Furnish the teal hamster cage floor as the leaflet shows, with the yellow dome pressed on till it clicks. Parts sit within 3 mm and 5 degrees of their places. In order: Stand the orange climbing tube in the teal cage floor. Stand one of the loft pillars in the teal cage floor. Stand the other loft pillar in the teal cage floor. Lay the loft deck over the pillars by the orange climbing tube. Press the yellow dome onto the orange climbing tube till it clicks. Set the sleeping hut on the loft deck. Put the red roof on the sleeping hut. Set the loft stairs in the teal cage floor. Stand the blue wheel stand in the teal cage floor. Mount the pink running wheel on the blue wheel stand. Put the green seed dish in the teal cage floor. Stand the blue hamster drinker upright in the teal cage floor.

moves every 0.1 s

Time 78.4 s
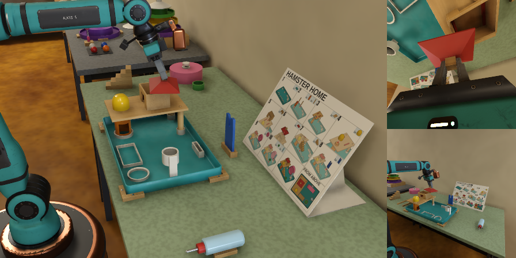C529 R473626566533594507484499599023

R466500552500481496500
R476510538500486497500
R486516522
R494516509501496499500
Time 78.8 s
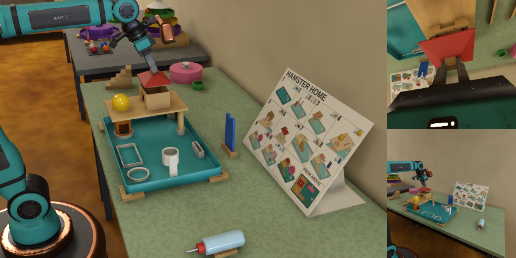C529 R464628580535593512467500594023

R498512503
hold
R499502500
hold
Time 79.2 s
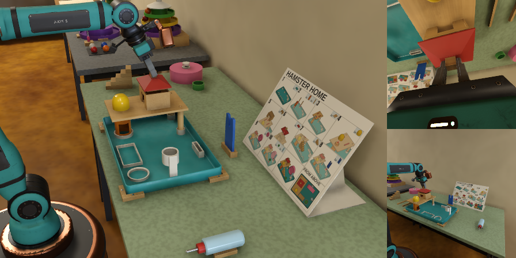C529 R464631581535593513466500594023

hold
R499499499
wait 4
R499499499
hold
hold
R500500499
R501501499
R501502499
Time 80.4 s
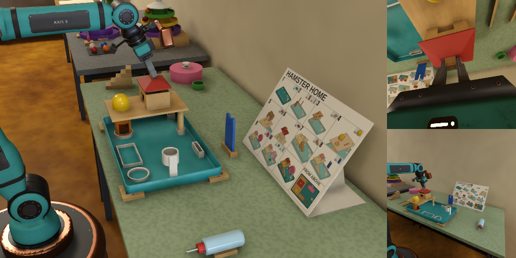C529 R464632581535593513466500594023

R500503500
R499503500
R499504500
R499504499
